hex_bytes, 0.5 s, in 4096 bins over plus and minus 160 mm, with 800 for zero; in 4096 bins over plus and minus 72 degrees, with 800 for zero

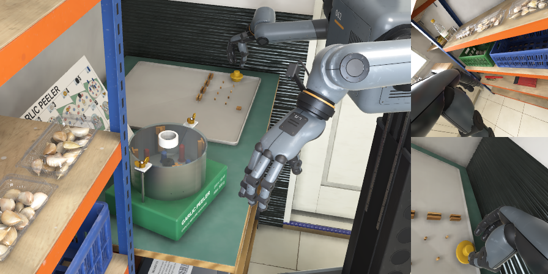R 148 872 1885, -1 100 0, -61 0 79, 32, tips 17 22 123, 26 71 125, 6 71 125, -13 40 67. L 136 573 757, 0 100 1, 77 -1 64, 96, tips 17 13 122, 29 -106 123, 6 -107 125, -18 -107 121. Base. Camera 958, 2 54 84, 100 -3 0

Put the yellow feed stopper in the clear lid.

7FB8149DA800800800A99800800800800800800800800800800800800800800800800800800000800800800800800800800800800800800800800800800
